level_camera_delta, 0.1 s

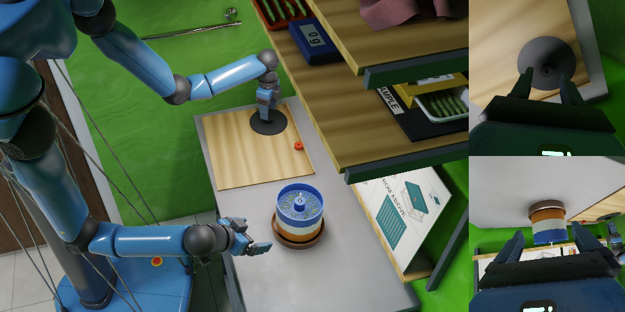R 8 1123 735, 58 66 49, -65 0 76, 94. L 73 1195 1307, 1 100 0, 46 0 89, 54. Base. Camera 1258, -3 74 67, 100 4 0

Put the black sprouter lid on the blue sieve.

R500500500 L500502499 B500500500
